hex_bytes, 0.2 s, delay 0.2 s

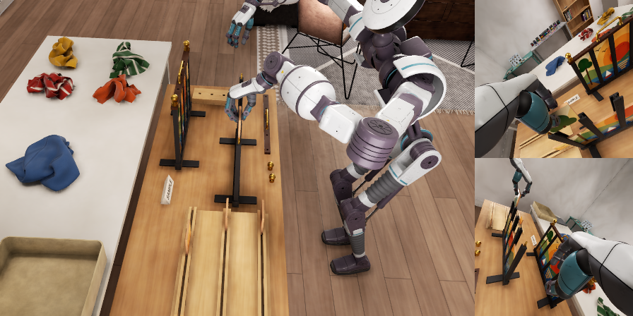R 51 1017 1893, -11 99 -13, -65 -17 -74, 41, tips 21 27 153, 30 88 155, 6 88 154. L 51 1028 1357, -4 100 -6, 100 4 -1, 3, tips 22 -45 153, 31 -68 154, 6 -69 154. Base. Camera 1453, 3 67 74, 100 -4 0

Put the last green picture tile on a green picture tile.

800800800800800800A828008008008008008008008008007EE80783D7FC82F7FFFFF800800800800800800800800800800800800
